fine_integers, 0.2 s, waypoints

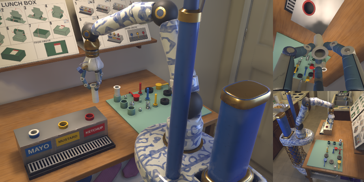R 464 188 223, 0 -1 -100, 100 -2 0, 24, tips 0 -18 146, 19 10 146, -18 11 146. Base. Camera -551 630 790, 73 -49 -47, -54 -84 2
46377,18808,22327,22401,21980,-83,2417,0,-1761,14577,1909,1046,14604,-1795,1067,14599,0,0,0

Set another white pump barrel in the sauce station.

44547,23914,23102,22420,22028,-37,951,0,-814,14131,408,446,13904,-445,429,13925,-15,-21,1
